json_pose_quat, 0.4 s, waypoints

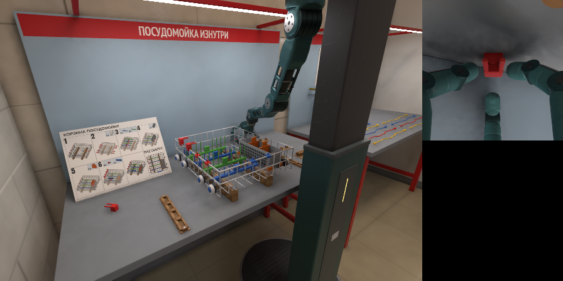R 588 -86 32, 56 39 -73, -20 92 34, 36, tips 0 -26 152, 23 13 152, -23 13 152. Base. Camera -480 731 505, 81 -47 -34, -51 -86 -4
{"arm": {"position": [0.588, -0.086, 0.032], "rotation": [0.310, -0.040, 0.929, 0.196], "gripper": 0.036, "thumb": [0.000, -0.026, 0.152], "index": [0.023, 0.013, 0.152], "middle": [-0.023, 0.013, 0.152]}, "base": [0.000, 0.000, 0.000]}

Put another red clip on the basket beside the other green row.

{"arm": {"position": [0.587, -0.086, 0.027], "rotation": [0.310, -0.039, 0.930, 0.195], "gripper": 0.030, "thumb": [0.000, -0.021, 0.152], "index": [0.018, 0.011, 0.152], "middle": [-0.018, 0.011, 0.152]}}
